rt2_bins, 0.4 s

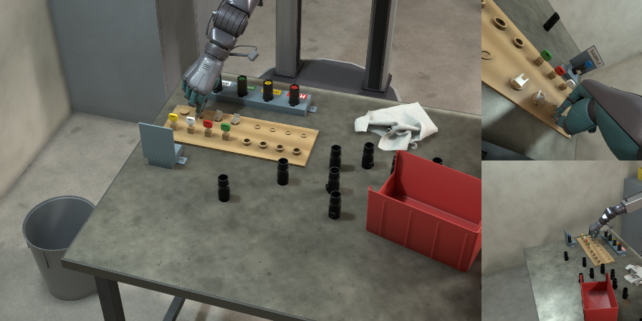R 804 -144 23, -3 -26 -97, 99 -14 0, 0, tips 16 44 122, 17 60 121, 6 38 86, -8 30 74, -17 31 66. Base. Camera 2237 465 1192, -71 -25 -66, -31 95 -3

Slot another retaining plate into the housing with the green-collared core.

0 128 128 128 128 128 128 255 128 128 128 129 125 127 128 128 128 128 128 128 128 128 128 128 128 128
